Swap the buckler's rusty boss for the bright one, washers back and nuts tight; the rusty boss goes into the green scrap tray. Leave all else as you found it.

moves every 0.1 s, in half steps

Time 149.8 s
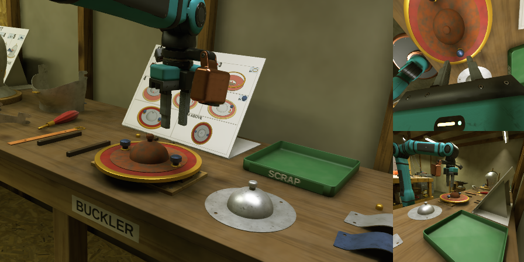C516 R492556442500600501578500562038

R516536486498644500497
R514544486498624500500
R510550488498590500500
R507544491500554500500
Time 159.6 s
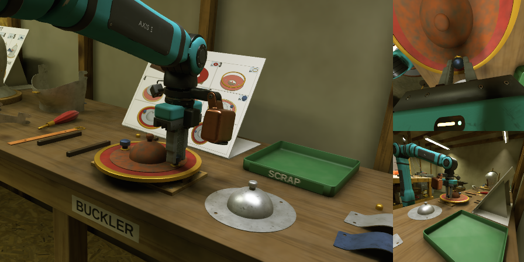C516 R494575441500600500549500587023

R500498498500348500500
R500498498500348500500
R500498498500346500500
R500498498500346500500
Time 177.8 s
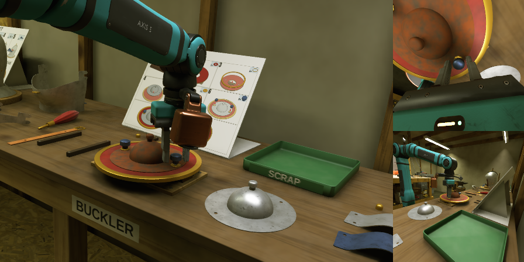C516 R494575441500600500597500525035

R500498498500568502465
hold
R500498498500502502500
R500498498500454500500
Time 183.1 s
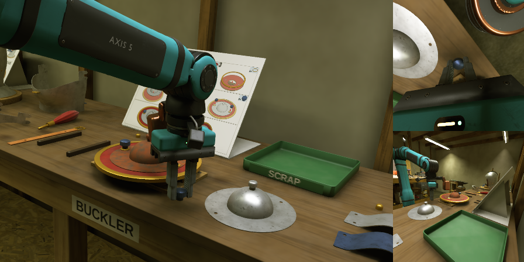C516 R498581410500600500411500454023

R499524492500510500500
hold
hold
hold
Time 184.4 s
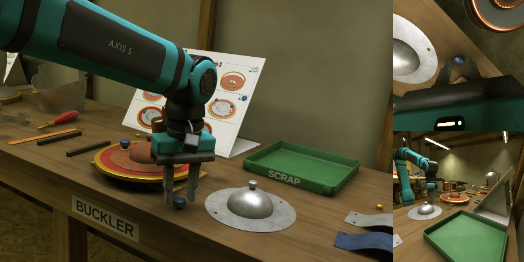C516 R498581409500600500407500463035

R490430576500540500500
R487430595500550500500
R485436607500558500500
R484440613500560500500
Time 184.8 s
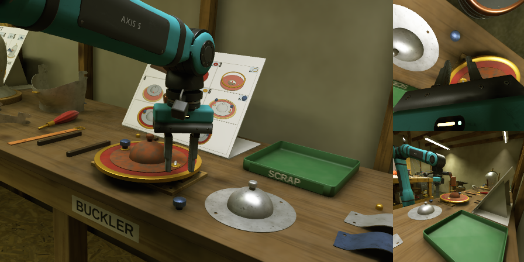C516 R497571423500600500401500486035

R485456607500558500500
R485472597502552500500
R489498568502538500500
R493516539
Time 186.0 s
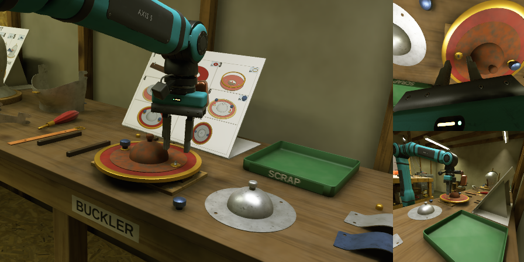C516 R494569441500600500402500520035

R500540498
R498544498
R498538498
R498528498
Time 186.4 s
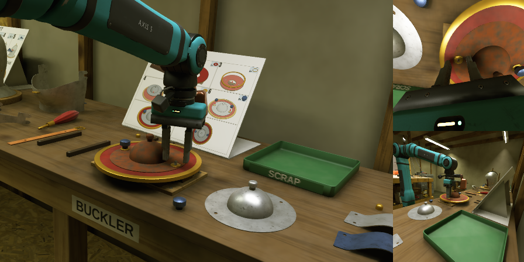C516 R494575441500600500402500519035

R500516498
hold
hold
hold
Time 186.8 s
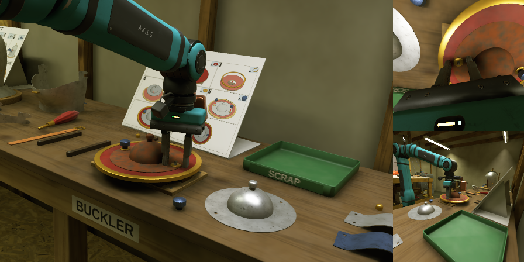C516 R494578441500600500402500519035

R500500498500500500465
hold
hold
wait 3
R500484498
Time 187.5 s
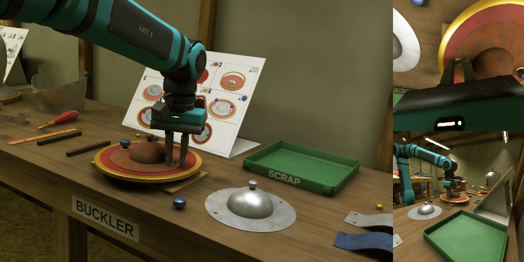C516 R494578441500600500402500519020

R495466497
R479440493500502500500
R454424486500506500500
R416426479500510500500
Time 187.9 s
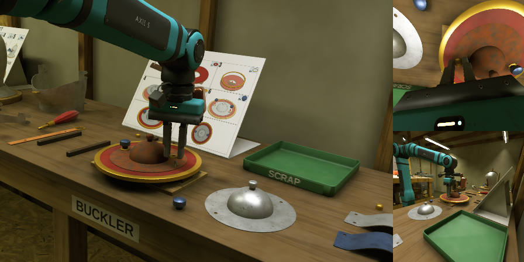C516 R492571440500600500402500521020

R386438478500514500500
R364460483500516500500
R355480490500518502500
R351498503500520502500
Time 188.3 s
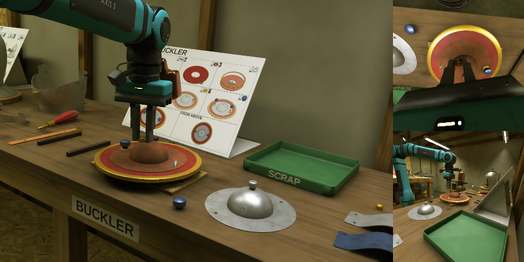C516 R473563438501600500404501528020

R351512515500520502500
R355526528500520502500
R360540540500518502500
R371560548500518502500
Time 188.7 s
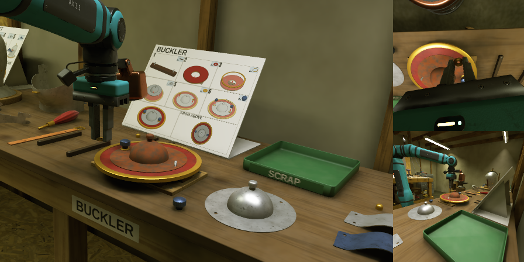C516 R450566441501600500408501539020

R386576550500516502500
R411590543500512502500
R440592531500508502500
R466578517
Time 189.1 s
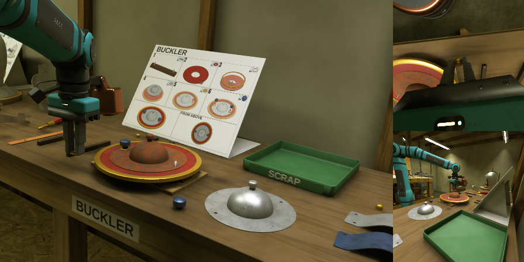C516 R435579449501600499411501545020

R485556508
R494532501
hold
hold
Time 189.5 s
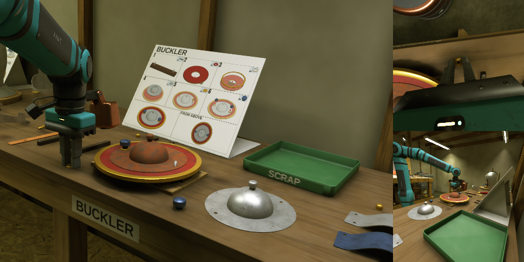C516 R433586450500600500411500546020

hold
hold
hold
R500498498500500500515
hold
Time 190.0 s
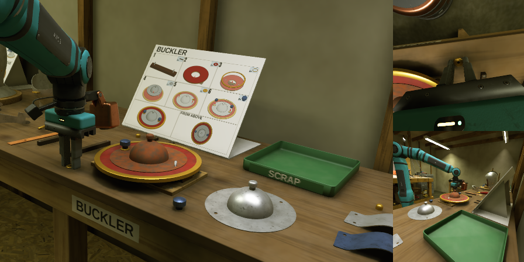C516 R433586450500600500411500546032

hold
hold
R500494498
R502474500500506500500
R508452501500518500500
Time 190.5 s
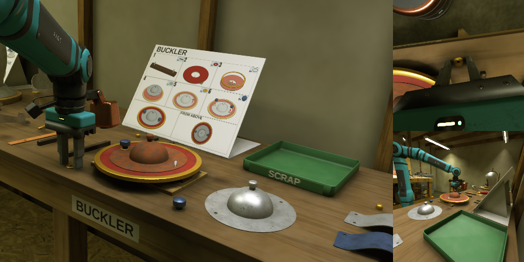C516 R433585450500600499412500547035

R523430507502554500500
R538422515502592500500
R551426519500622500500
R556436522500636500500
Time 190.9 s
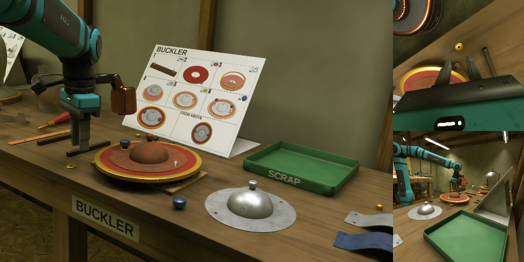C516 R438575452500600500436500577035

R558446524500640500500
R558452522500640500500
R558458524500642500500
R560462522498642500500
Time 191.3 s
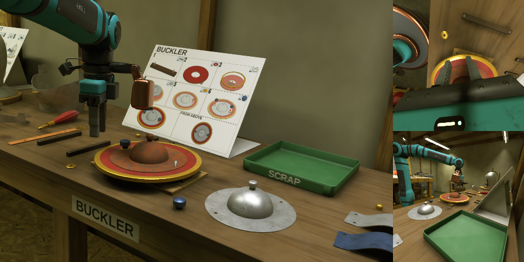C516 R448566457499600500518500598035

R560468524498642500500
R560472524500640500500
R558480522500638498500
R553488519500630498500
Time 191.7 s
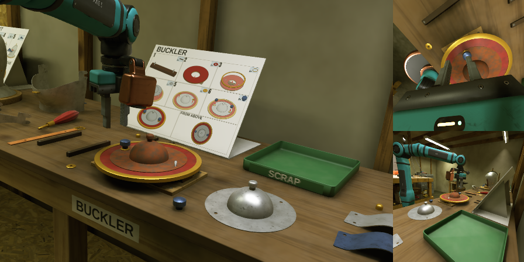C516 R457563461500600500581500559035

R540506515500600500500
R527522508500566500500
R513522504
R506514499500514500500
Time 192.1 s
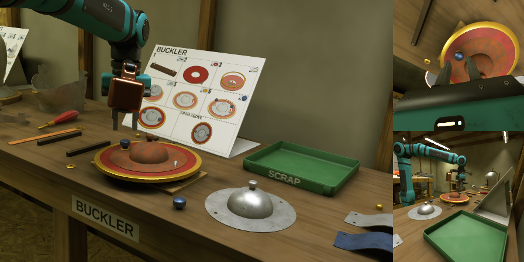C516 R462565462500600500597500525035

R502504498
hold
hold
R500516498
R500536498
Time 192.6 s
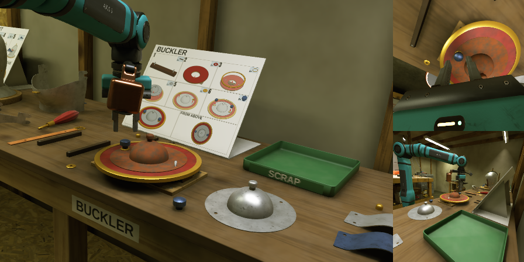C516 R462566462500600500597500524035

R500550498
R499548496
R499534496
hold
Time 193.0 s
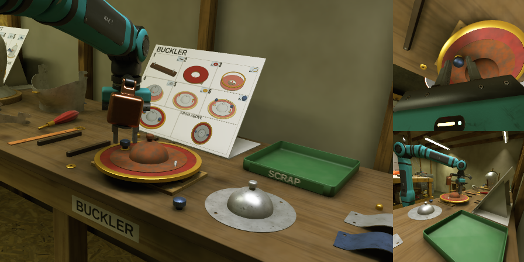C516 R462574462500600500597500524035

hold
hold
hold
R500498498500500500465
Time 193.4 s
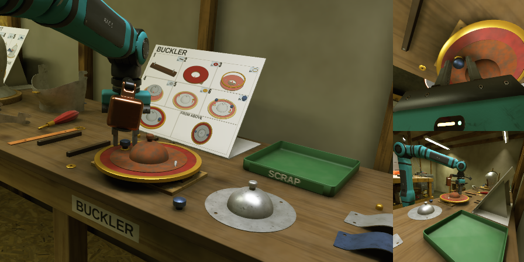C516 R462575462500600500597500524035

R500498498500490500500
R500498498500452500500
R500498498500406500500
R500498498500372500500
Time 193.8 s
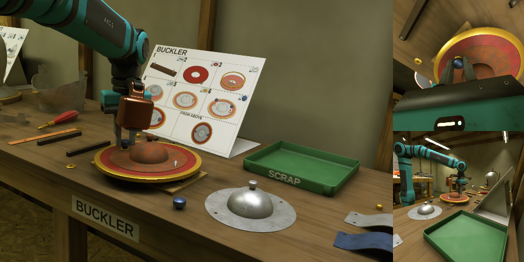C516 R462575462500600500590500543023

R500498498500354500500
R500498498500350500500
R500498498502348500500
R500498498502348500500
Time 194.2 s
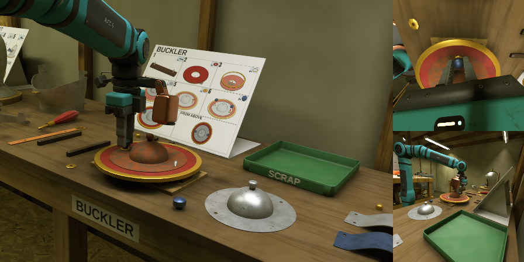C516 R462575462499600499522501598023

R500498498502348500500
R500498498502348500500
R500498498502346500500
R500498498502346500500
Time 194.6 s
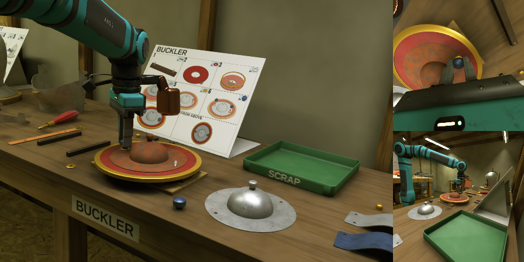C516 R462575462500600499442500582023

R500498498502346500500
R500498498502348500500
R500498498502348500500
R500498498500348500500
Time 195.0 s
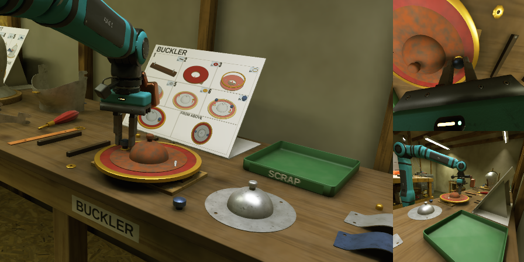C516 R462575462500600500401500512023

R500498500500348500500
R500498500500348500500
R500498498500348500500
R500498498500346500500
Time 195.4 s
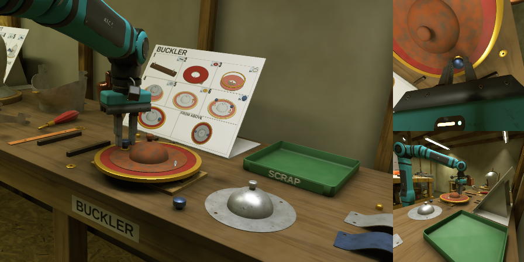C516 R462575462500600500424500434023

R500498498500346500500
R500498498500346500500
R500498498500348500500
R500498498500348500500
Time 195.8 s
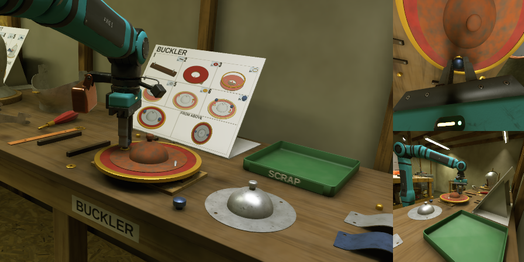C516 R462575462500600500498500400023

R500498498500348500500
R500498498500348500500
R500498498500356500500
R500498498500394500500
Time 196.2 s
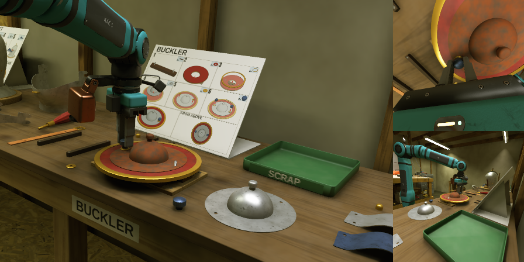C516 R462575462500600500572500430023

R500500498500438500500
hold
hold
hold
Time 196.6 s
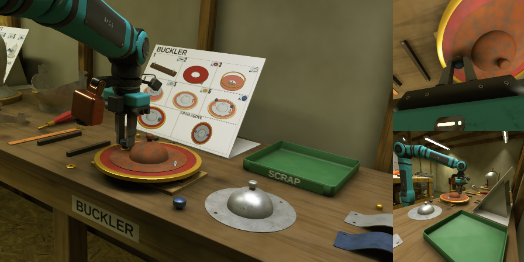C516 R462575462500600500583500444023

hold
R499500496500502500512
R499500496500510500500
R499500496500548500500
R500496498500592500500
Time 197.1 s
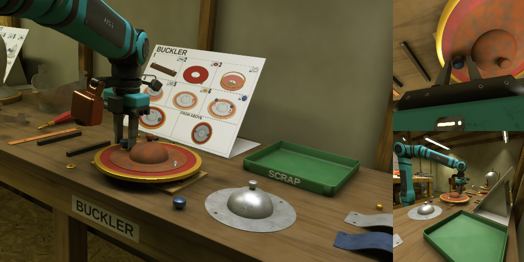C516 R462575462500600500579500439035

R500496498500628500500
R500496498500644500500
R500498498500650500500
R500498498500652500500
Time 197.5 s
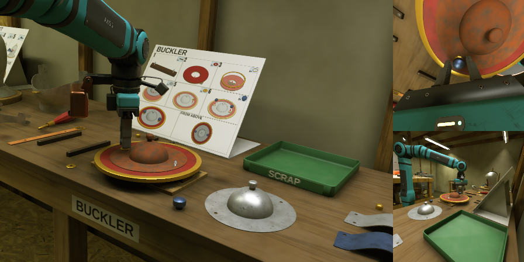C516 R462575462500600500529500404035

R500498498502652500500
R499496496502652500500
R499496496502652500500
R499496496502652500500
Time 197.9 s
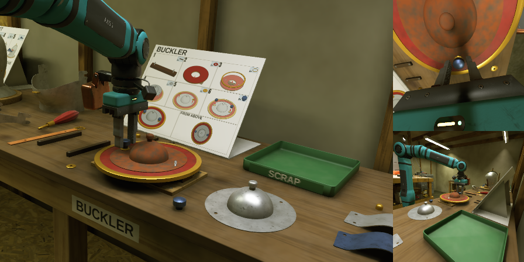C516 R462575462500600500440500420035

R500498498500652500500
R500498498500652500500
R500498498500652500500
R500498498500652500500
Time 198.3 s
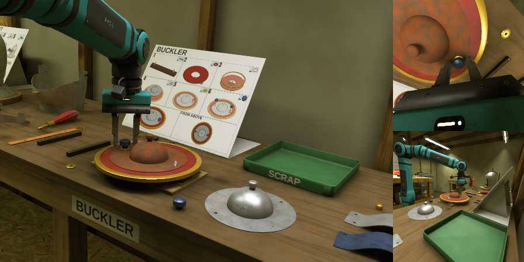C516 R462575462500600499402500480035

R499496496502650500500
R499496496500650500500
R499496496500652498500
R500498498500652498500
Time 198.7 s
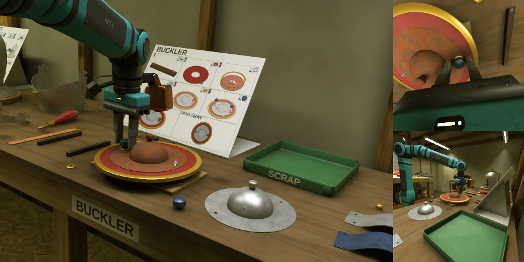C516 R462575462499600500426500567035

R498498498500652498500
R498498498500652500500
R500498498500652500500
R500498498500652500500
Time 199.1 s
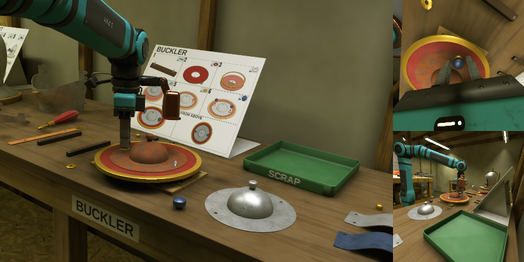C516 R462575462500600500500500600035

R500498498500650500500
R500498498500650500500
R500498498500652500500
R500498498500646500500
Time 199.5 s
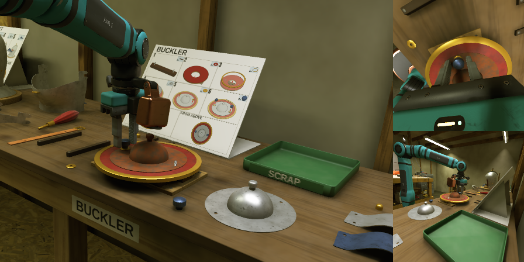C516 R462575462500600500566500575035

R500496498500610500500
R500496498500568502465
hold
R500498498500502500500
